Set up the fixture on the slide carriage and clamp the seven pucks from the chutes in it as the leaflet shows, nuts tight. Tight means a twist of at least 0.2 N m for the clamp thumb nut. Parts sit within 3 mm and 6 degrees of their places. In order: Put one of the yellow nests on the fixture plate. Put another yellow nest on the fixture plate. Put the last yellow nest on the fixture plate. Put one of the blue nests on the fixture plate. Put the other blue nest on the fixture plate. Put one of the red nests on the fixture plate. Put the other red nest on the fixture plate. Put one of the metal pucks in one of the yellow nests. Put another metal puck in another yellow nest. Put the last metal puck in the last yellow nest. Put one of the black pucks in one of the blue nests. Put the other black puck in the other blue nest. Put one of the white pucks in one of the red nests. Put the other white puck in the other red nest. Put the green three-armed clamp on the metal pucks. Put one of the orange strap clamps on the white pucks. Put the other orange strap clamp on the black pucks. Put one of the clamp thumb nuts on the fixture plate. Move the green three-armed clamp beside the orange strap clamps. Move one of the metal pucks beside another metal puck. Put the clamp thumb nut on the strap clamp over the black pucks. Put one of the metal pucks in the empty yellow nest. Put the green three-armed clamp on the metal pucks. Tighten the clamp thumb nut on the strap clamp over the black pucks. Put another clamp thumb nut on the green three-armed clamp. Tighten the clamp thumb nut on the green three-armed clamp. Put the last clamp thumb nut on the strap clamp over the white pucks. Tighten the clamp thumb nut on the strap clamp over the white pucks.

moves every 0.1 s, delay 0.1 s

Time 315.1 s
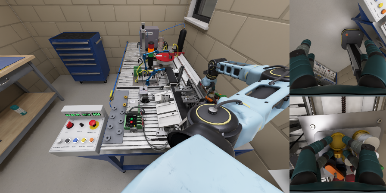C546 R609621382512599507599489497017t519482632i519515631m481520631r481483632e600545305 L389566234500600500570500572112t519566631i519434631m481434631r481566631e394541163 E454546

Rt500506497i500492496m500488496r500509496
Rt500511496i500487494m500483494r500515494
Rm500483494r500515494
Rr500515494
Ri500497499
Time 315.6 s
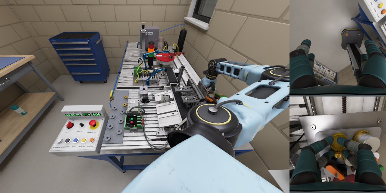C546 R609621382511599507599489498002t519485630i519503626m481518631r481485631e600545305 L389566233500600500570500572112t519566631i519434631m481434631r481566631e395541163 E454546

Rm500484494
hold
hold
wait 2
Rt500507498
hold
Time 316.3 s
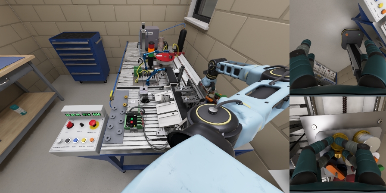C546 R609621382511599507599489498000t519485630i519501625m481518631r481485631e600545305 L389566233500600500570500572112t519566631i519434631m481434631r481566631e395541163 E454546

hold
Rm500484494
hold
hold
hold
hold
Rm500484494
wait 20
Rr500515494
hold
hold
Rm500483493
hold
hold
hold
hold
hold
hold
R503499498
R503497498
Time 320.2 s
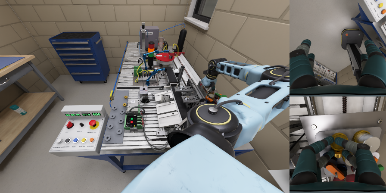C546 R609621382511599507599489498000t519485630i519501625m481517630r481485631e600545305 L389566233500600500570500572112t519566631i519434631m481434631r481566631e395541163 E454546

R503496498
R503495498m500485494e501502498
R503494498t499506498
R502493498
Rm500485494r500515493
